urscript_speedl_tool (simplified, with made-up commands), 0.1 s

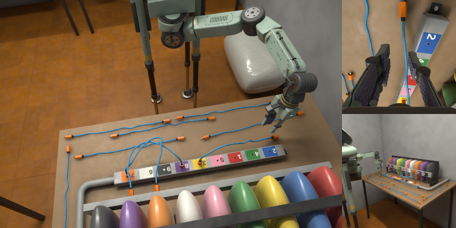R 356 952 531, -18 98 -10, 32 -4 -95, 30. Base. Camera 1078, -5 85 53, 100 5 0

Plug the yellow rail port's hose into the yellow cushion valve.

speedl(in_tool([0.139, 0.040, 0.132, -0.01, -0.02, -0.44]), a=5)
rq_move(192)
set_base([0.000, 0.000, 0.00])
